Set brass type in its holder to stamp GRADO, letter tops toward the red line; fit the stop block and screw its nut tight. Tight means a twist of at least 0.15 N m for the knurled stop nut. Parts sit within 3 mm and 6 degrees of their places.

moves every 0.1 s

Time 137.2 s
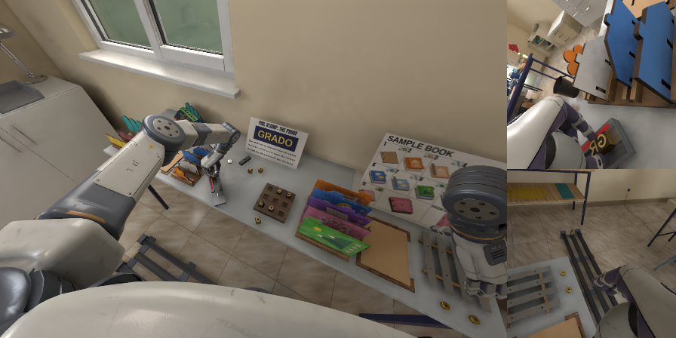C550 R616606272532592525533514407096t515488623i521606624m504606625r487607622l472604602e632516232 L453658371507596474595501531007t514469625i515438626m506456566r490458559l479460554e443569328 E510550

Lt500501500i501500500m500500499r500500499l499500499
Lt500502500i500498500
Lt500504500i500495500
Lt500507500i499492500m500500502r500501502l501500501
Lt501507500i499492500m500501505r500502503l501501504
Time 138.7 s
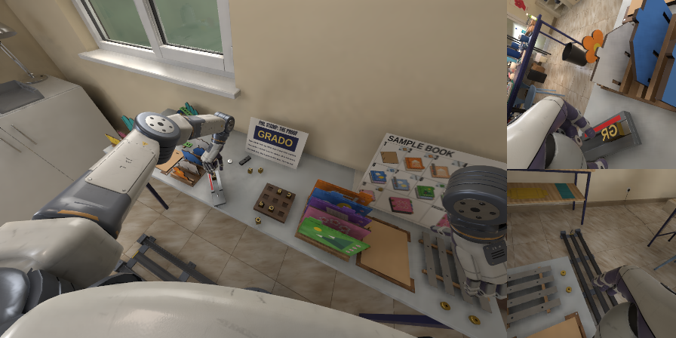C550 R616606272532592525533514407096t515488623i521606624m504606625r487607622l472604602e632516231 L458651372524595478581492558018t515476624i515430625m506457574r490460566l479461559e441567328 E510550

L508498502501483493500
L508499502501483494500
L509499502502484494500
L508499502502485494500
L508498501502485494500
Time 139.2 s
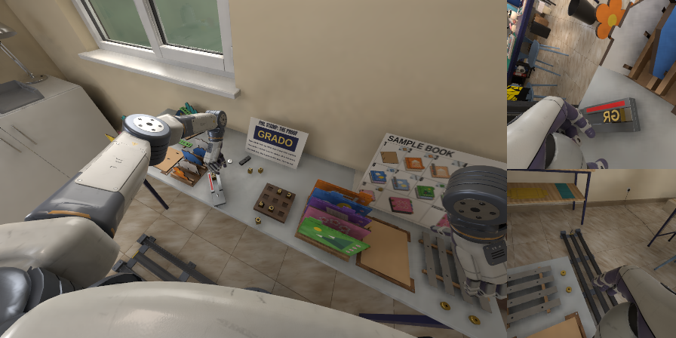C550 R616606272532592525533514407096t515488623i521606624m504606625r487607622l472604602e632516231 L463650374540591491558482579018t515476624i515430625m506457574r490460566l479461559e435568327 E510550

L509499500502484494500
L509499501503484495500
L509499502502485495500
L509499502502485496500
L509500501502485496500
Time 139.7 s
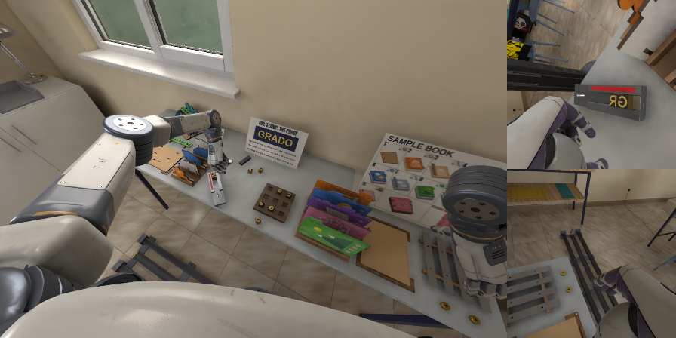C550 R616606272532592525533514407096t515488623i521606624m504606625r487607622l472604602e632516231 L469649375548587508531474592018t515476624i515430625m506457574r490460566l479461559e426567326 E510550

L509499501501485496500
L509499501501484496500
L511500501501484496500
L510501501500485497500
L510500501500485497500
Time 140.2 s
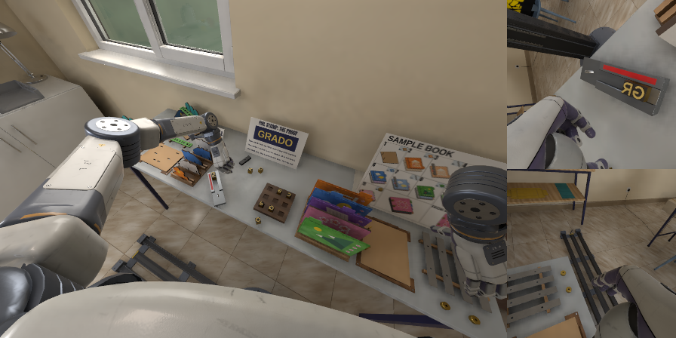C550 R616606272532592525533514407096t515488623i521606624m504606625r487607622l472604602e632516232 L474649376549584524501472596018t515476624i515430625m506457574r490460566l479461559e419567324 E510550

L510500502500485496500
L510501502499485496500
L510501501499485497500
L510501501499485496500
L510501502498484496500
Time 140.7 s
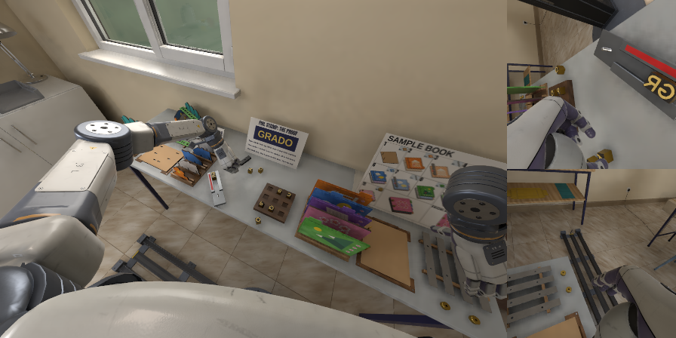C550 R616606272532592525533514407096t515488623i521606624m504606625r487607622l472604602e632516231 L480649378545581537472474592018t515476624i515430625m506457574r490460566l479461559e414568322 E510550

L510501502498484496500
L511501502498485495500
L510502502498485495500
L510502502498484494500
L510502502498484494500
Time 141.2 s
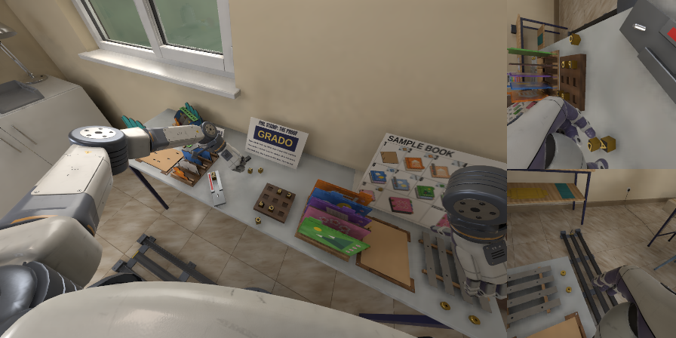C550 R616606272532592525533514407096t515488623i521606624m504606625r487607622l472604602e632516231 L485650379540579546444481581018t515476624i515430625m506457574r490460566l479461559e411570320 E510550

L510502502498485494500
L511502502499484494500
L511502502499484494500e495501497
L511502502499484493500
L511502502500484493500
